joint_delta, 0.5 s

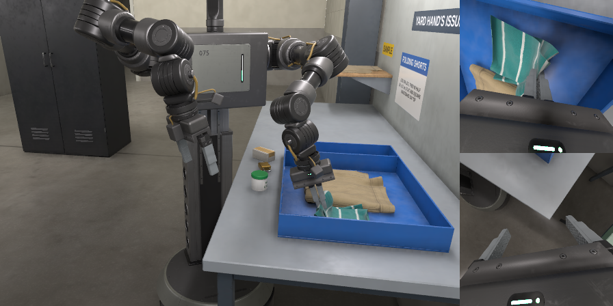R joints 112 24 -119 78 -62 33 -140, 619 -198 1044, -1 25 -97, 95 31 7, 110. L joints 96 -1 -127 70 -71 5 -44, 614 147 877, 15 30 -94, -42 -84 -34, 3. Torso joints 750. Base. Camera 1415 -373 1359, -90 28 -34, 30 95 0

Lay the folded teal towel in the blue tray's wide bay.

L480474493483498487513497 B500500500
